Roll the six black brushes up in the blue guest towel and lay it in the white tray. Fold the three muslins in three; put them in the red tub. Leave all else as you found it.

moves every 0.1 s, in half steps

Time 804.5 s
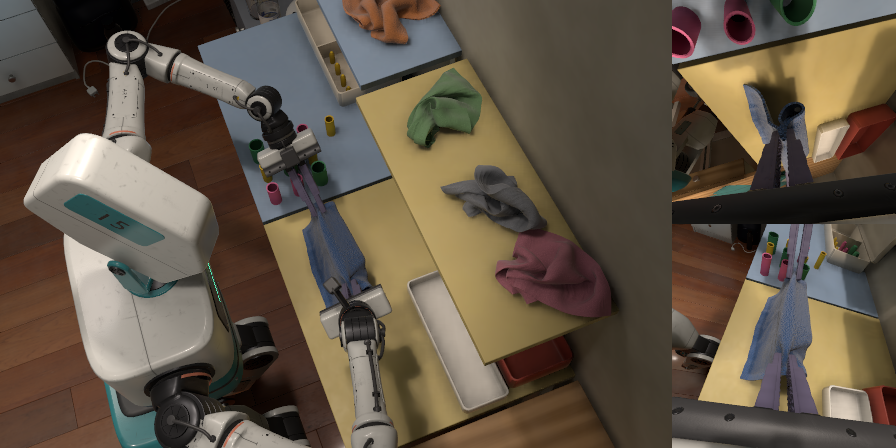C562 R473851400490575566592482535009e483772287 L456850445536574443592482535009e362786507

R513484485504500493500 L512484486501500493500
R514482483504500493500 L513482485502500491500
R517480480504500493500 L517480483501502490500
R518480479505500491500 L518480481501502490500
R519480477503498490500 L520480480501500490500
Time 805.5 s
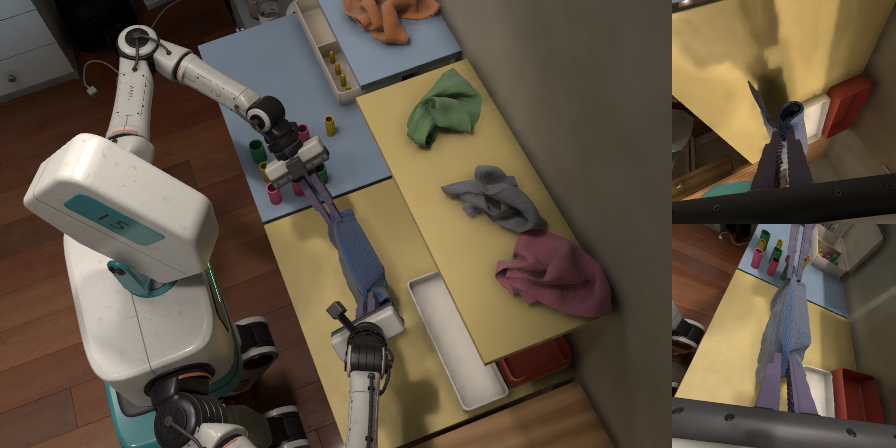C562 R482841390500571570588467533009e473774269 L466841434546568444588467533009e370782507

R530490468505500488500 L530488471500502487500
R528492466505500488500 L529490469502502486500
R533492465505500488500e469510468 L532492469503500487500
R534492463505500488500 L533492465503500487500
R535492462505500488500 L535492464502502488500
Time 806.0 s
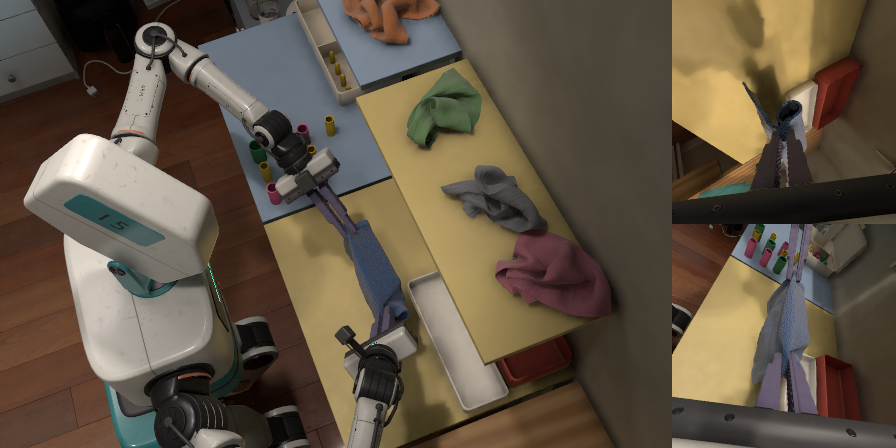C562 R491839380507567574584456531009e465778260 L475838424554563444584456532009e380781506

R535492459505502488500 L534492463500502487500
R536492460505502488500 L537492463502502486500e549488489
R538494461505500488500 L537494463503500487500
R539496460503500490500 L538496464502500488500
R538496461505500491500 L538496464502502488500
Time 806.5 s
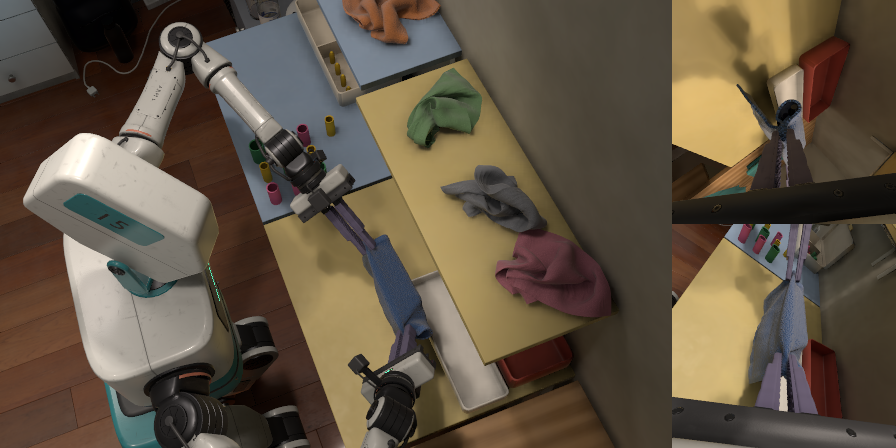C562 R501837369514563577580447529009e456782252 L485837414559558444580447529009e393779503

R538494464505500491500 L538494467502502488500
R540496466503500490500 L539496470501500490500
R540498468502500491500 L539498473502500491500
R539498473504500493500 L540498474502502491500
R540498474504500493500 L541498477501502493500
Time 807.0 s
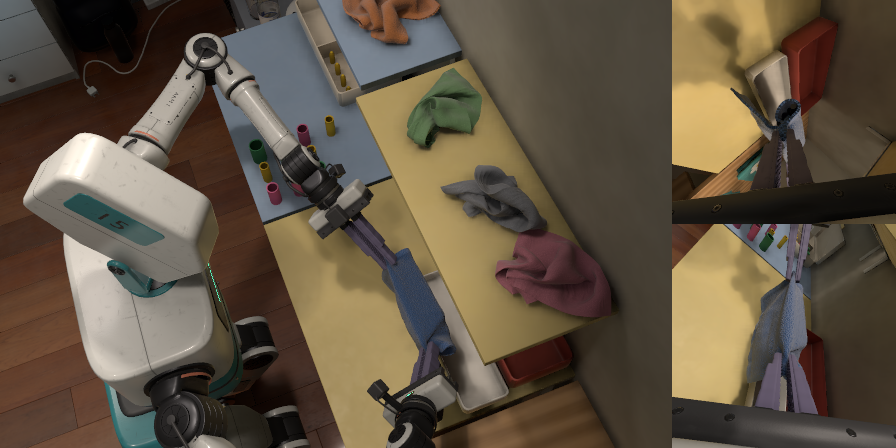C562 R512837361518559579576441527009e453785250 L495836405563554443576441527009e405783499

R542498475502500494500 L542500478501500493500e539506478
R544500477502500494500 L544500479501500493500e535508480
R544500479 L544500482e532510480
R543502484501502496500 L544500488501500496500e530504481
R543498489501502496500 L543498492e528498479
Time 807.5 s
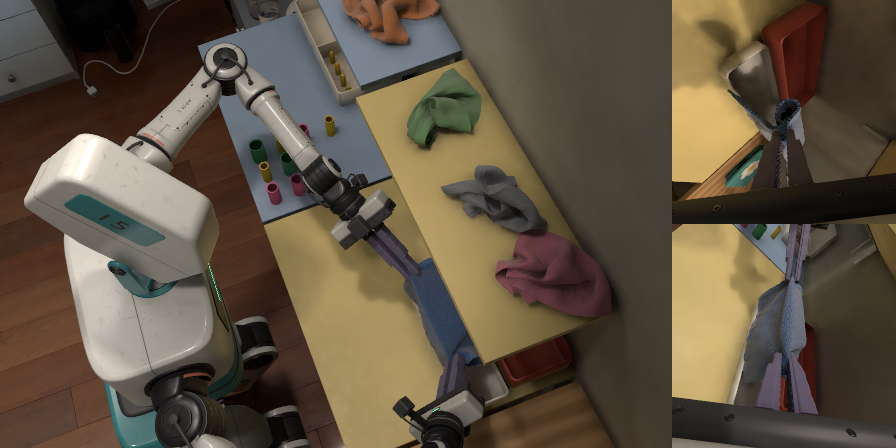C562 R524837355520556580573437526009e455785251 L507836399564551443573437526009e415784493

R539500494e518492513 L538500498501500496500e523494483
R535500499 L536500504e516488487
R530500505500500497500 L532500509e517488486
R527504505 L531504510e513482488
R528500508 L528504511
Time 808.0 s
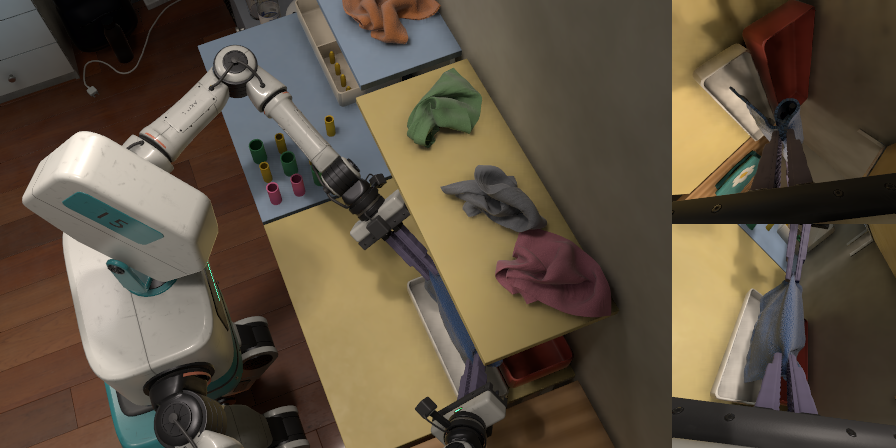C562 R533837355521556580573436526009e461783256 L516836400565551443573436526009e421781488

R525502508501500498500 L525502511
R525500508 L524498512
R520502507 L522502511e508488491
R519502506 L521502510e508506494
R516500506 L516502509
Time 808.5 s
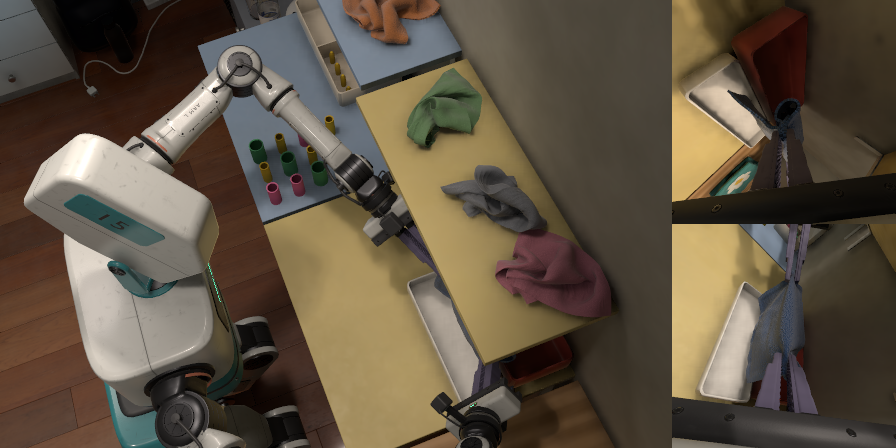C562 R539838357521556580573436526009e466784260 L522837402565551443573436526009e424777485

R513500503 L513500509
R509500502 L510500506
R507500501 L506500505
L505500504
hold
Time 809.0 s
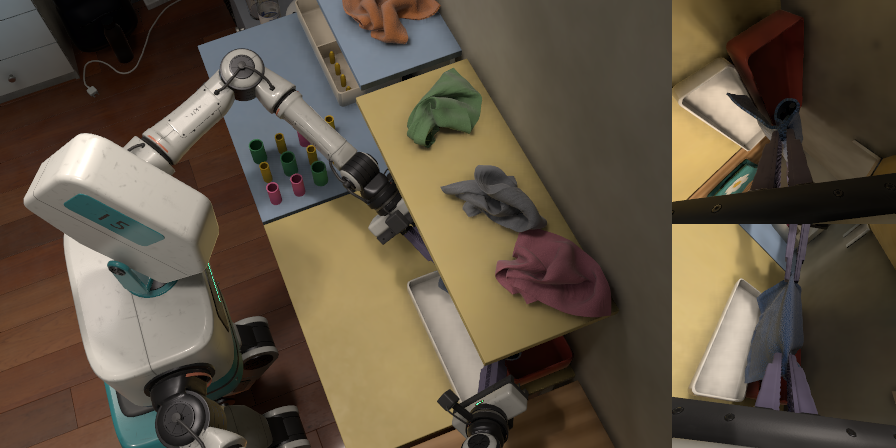C562 R542838358521556580573436526009e468784262 L525838403565551443572436526009e425779485

R500500500
hold
hold
L500498503
hold
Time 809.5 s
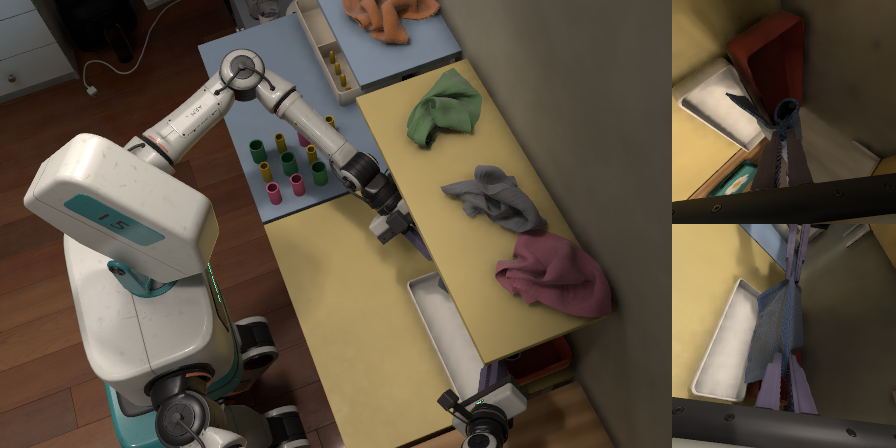C562 R542838359521556580573436526009e468784262 L525838403565551443572436526009e425779485

hold
hold
hold
hold
hold
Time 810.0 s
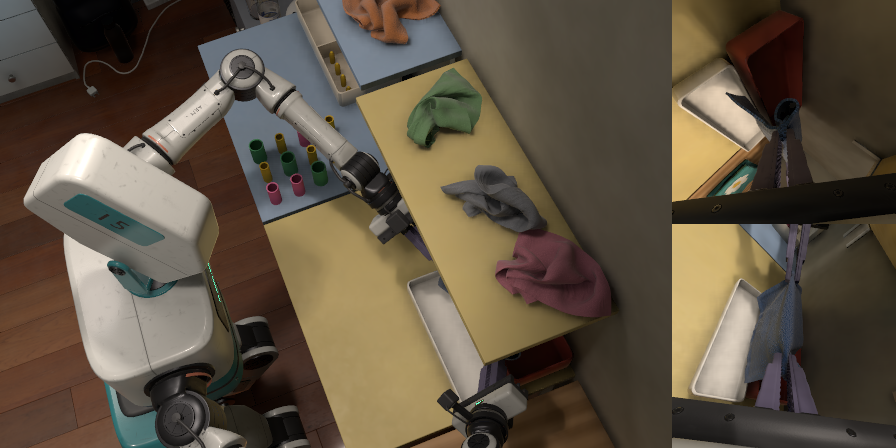C562 R542838359521556580573436526009e468784262 L525838403565551443572436526009e425779485

hold
hold
R501500498 L500500503
L500502503
R501504498 L500504503
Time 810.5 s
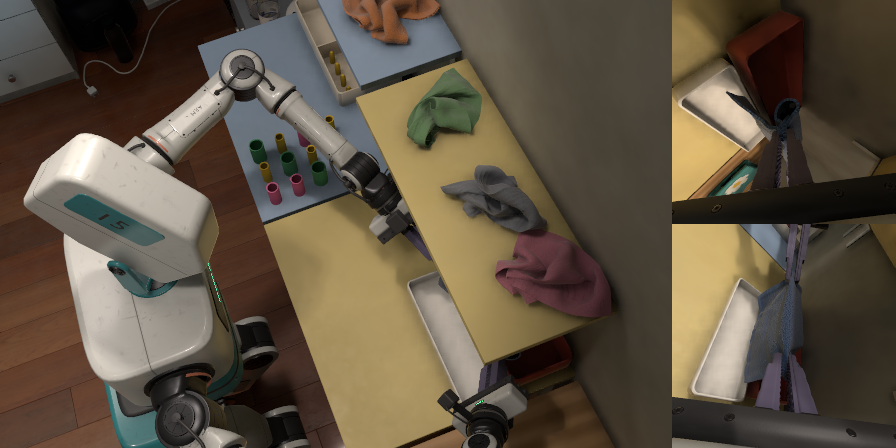C562 R542838359521556580573436526009e468784262 L525838403565551443572436526009e425780485

R500506497 L500504503
R500506497 L499508502
R498508499 L499510502
R500510500500502500500 L499512502502498501500
R501512498 L500514503
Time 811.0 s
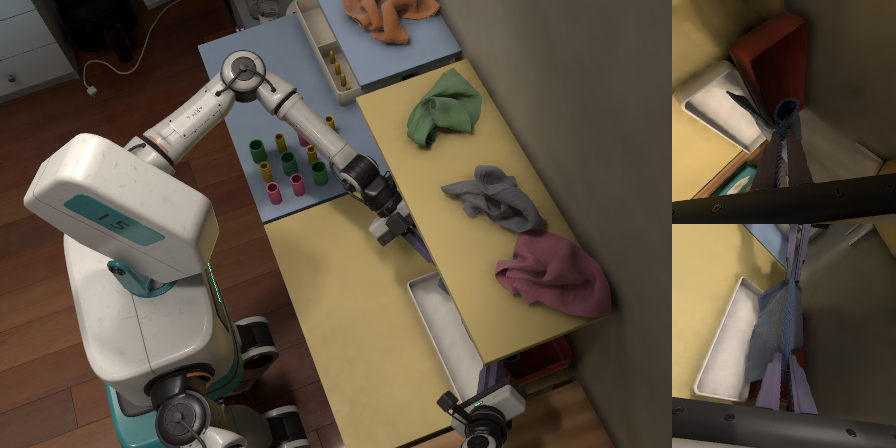C562 R541841359521556580573436525009e468785262 L524840403565551444573437526009e425780484

R500514497499500502500 L499514502
R497514497 L497514500500500503500
R497514497499500502500 L497516500499500504500
R497514497499500502500 L497516500499498504500e499512502
R495516496499500504500 L496516499500498503500e497512503
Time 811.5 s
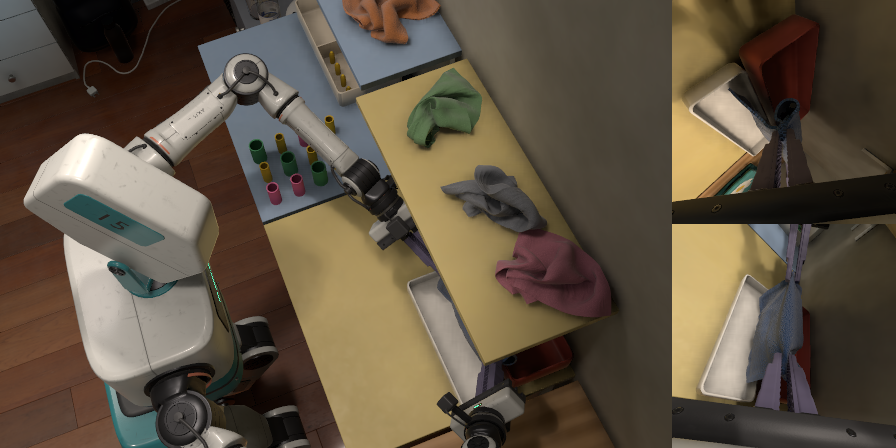C562 R541845358519557579574438526009e469786263 L524845403564553444574439527009e426782484

R494514495498500506500 L491514498500498506500e497510503
R490512494498500506500 L487514497499498507500e497504503
R485514493496500507500 L485516496499498510500e499502502
R482516490495500509500 L484514494499498510500
R482516490495500509500 L482514493499498510500
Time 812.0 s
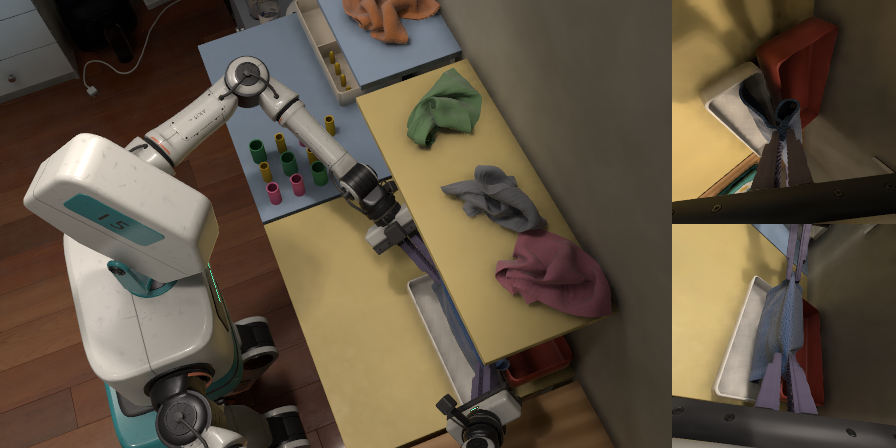C562 R537849357515561578578444528009e469786263 L521849401561557445578444529009e426784484

R483514489494500510500 L481516492498498512500
R484514491495500512500 L482516493500498513500
R485516493495500512500 L484516494498498514500
R485516493495500512500 L484516494497498513500
R485514493492500512500 L484516494497498513500
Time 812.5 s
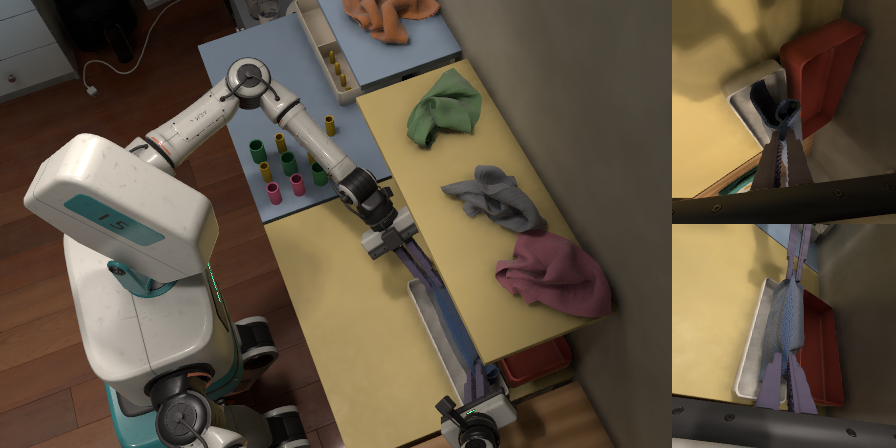C562 R533853355509565575583454530009e469785263 L517853399555562445583454531009e427784483

R487514494492500512500 L485516496497498513500
R490514494495500512500 L488514498498500512500
R491516495495500512500 L490514497498500512500
R493516496495500512500 L491514498497498513500
R493514496495500512500 L493514499497498513500
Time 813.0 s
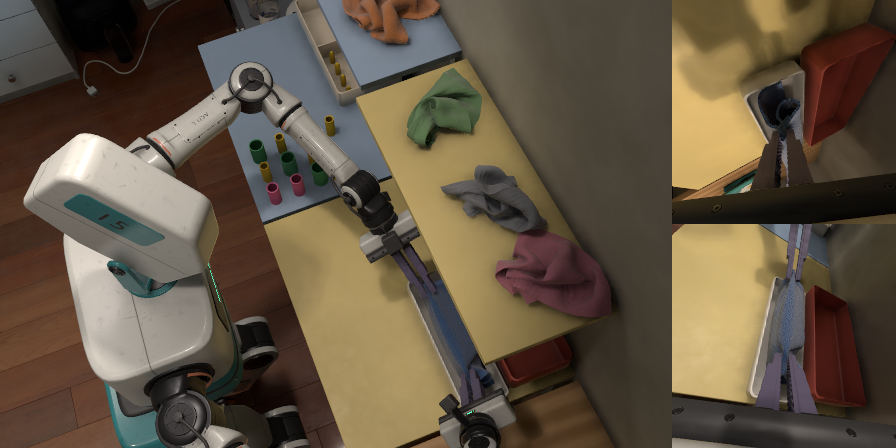C562 R530858354502570572588464532009e471785265 L514857398549567443587464533009e427787483

R493512496494500510500 L494514498498500512500
R494512498495500509500 L494512498499500510500
R497510497496500507500 L496510499498500509500
R497510497496500507500 L497508500498498509500
R498508499496500507500e508510506 L497508500499498507500
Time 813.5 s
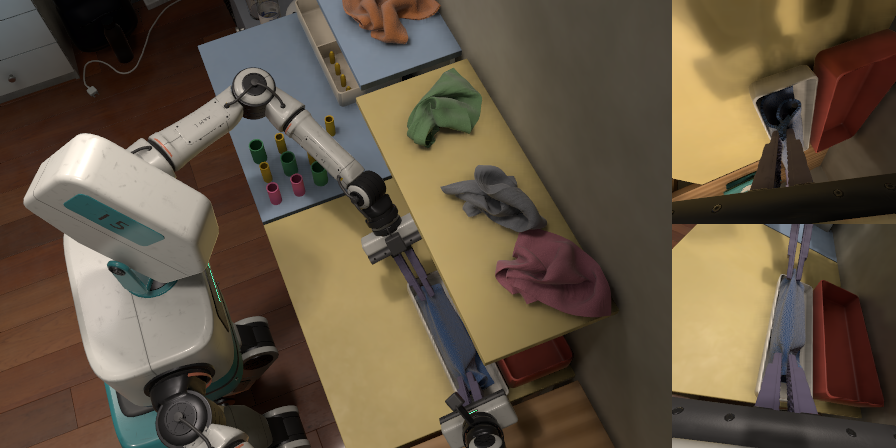C562 R529861353497572569590472533009e473785267 L512860397543570442590473534009e428790482

R498506499498500506500 L498506499500500506500
R498504499499500504500 L500504500
L499502502500500503500
hold
hold
